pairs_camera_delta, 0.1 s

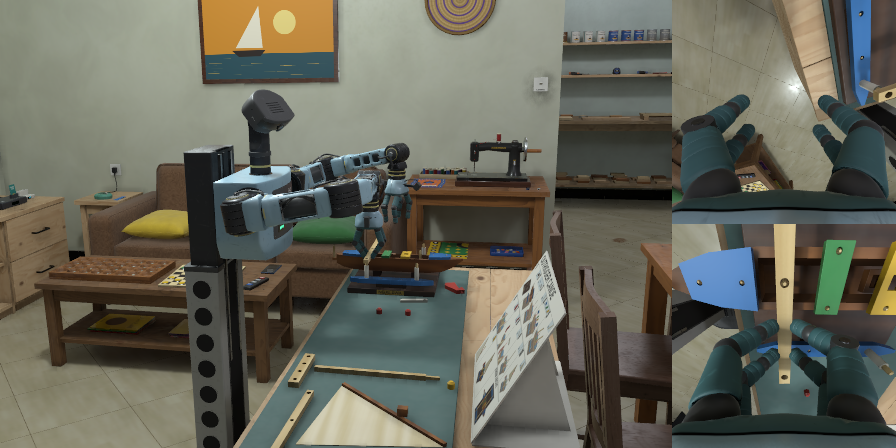R 102 88 2131, 2 97 24, 98 3 -20, 9, tips 19 -12 131, 19 13 131, -19 13 131, -19 -12 130. L 211 -25 2410, 2 97 23, -56 20 -80, 70, tips 19 43 132, 19 -44 132, -19 -42 131, -19 43 131. Base. Camera 687, -2 -97 -23

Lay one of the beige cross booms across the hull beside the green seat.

R: position x=+1 y=+7 z=+2 grip=-9 thumb thumb_x=+0 thumb_y=+13 thumb_z=-5 index index_x=+0 index_y=-22 index_z=-11 middle middle_x=+0 middle_y=-22 middle_z=-11 ring ring_x=+0 ring_y=+20 ring_z=-10 | L: position x=+0 y=+0 z=+0 rotation rx=+0.1 ry=+0.0 rz=+0.0 grip=-1 thumb thumb_x=+0 thumb_y=+0 thumb_z=+0 index index_x=+0 index_y=+0 index_z=+0 middle middle_x=+0 middle_y=+0 middle_z=+0 ring ring_x=+0 ring_y=+0 ring_z=+0 | base forward=+0 left=+0 turn_left=+0.0
